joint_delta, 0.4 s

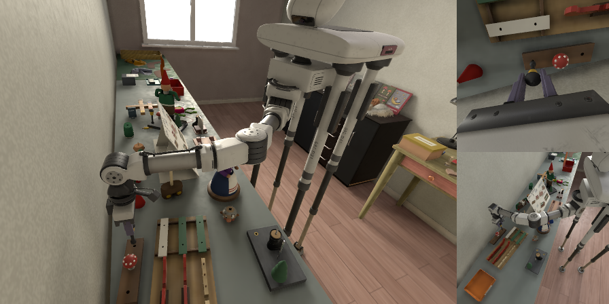R joints -32 91 97 59 -95 -85 -4, 898 34 122, 0 0 -100, 38 93 0, 29. Torso joints 690. Base. Camera 989 536 716, -56 -62 -55, -78 62 9

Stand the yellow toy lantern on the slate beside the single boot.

R497507493504498491499495 B500500500
